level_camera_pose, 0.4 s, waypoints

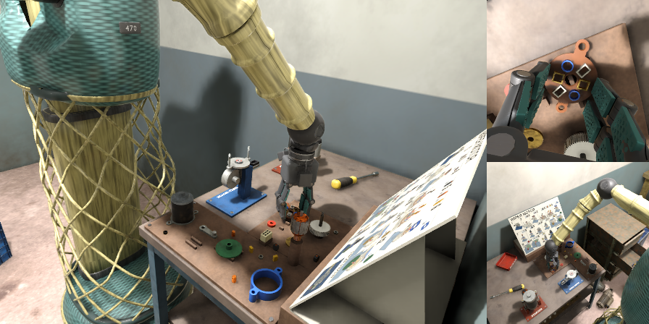R 161 458 681, 0 100 0, 98 0 18, 53. Base. Camera 490, 3 43 90, 100 -6 0
R540614420500600500598500518053 B500500500

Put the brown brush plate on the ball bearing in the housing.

R540615420500600500598500518013
